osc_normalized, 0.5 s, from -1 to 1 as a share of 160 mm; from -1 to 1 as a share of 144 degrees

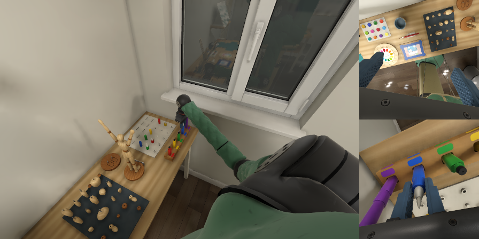R 697 -504 894, 0 0 -100, -31 95 0, 20. L 562 310 1551, 0 0 -100, 0 -100 0, 110. Base. Head -37 43. Camera 127 -48 1652, 58 -43 -69, -60 -80 0

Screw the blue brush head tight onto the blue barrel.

[-0.001, 0.001, 0.021, -0.001, 0.000, 0.000, 0.42, 0.000, 0.000, 0.000, 0.000, 0.000, 0.000, -1.00, 0.000, 0.000, 0.000, 0.000, 0.000]
